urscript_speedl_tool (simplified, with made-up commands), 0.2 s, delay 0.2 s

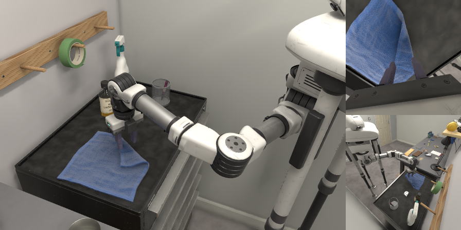R -124 677 781, 1 100 7, 78 -5 62, 42. Camera 754, 3 58 81, 100 -5 0

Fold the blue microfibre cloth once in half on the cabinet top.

speedl(in_tool([-0.024, -0.039, 0.006, 0.03, -0.06, -0.12]), a=5)
rq_move(157)
